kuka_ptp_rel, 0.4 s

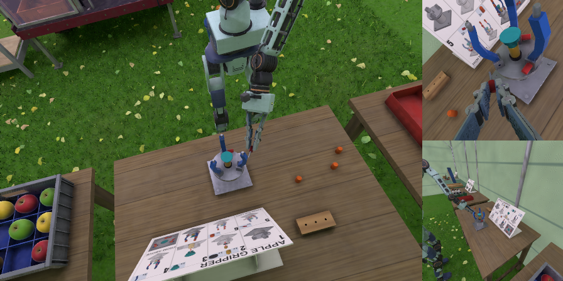R joints -38 46 -46 127 -6 -23 63, 584 -105 990, 65 -34 -68, -60 -78 -19, 13. Torso joints 452. Base. Camera 958 -258 1725, -51 2 -86, 23 96 -12

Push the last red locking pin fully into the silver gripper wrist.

PTP_REL {A1 -1.94, A2 6.96, A3 -3.42, A4 1.15, A5 -0.46, A6 -4.54, A7 -5.03}
GRIP(0.0)
